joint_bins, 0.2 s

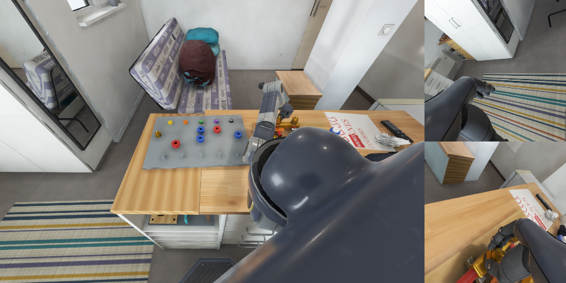R joints 56 55 10 45 -35 -74 48, 319 -781 985, 0 0 -100, -34 -94 0, 17, tips 16 32 123, 24 61 124, 7 69 125, -10 43 56, -22 42 51. L joints 89 54 -77 120 50 -82 18, 422 328 1065, 0 0 -100, -100 0 0, 96, tips 15 12 123, 21 -106 124, 4 -106 125, -13 -107 122, -28 -104 102. Torso joints 690. Base. Head -45 48. Camera 90 -57 1549, 47 -47 -74, -71 -71 0

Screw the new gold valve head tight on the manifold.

128 127 128 131 128 127 127 0 128 128 128 128 128 128 128 126 128 128 128 128 128 128 128 129 128 128 128 129 129 127 255 128 128 128 128 128 128 128 128 128 128 128 128 128 128 128 128 128 128 128 128 128
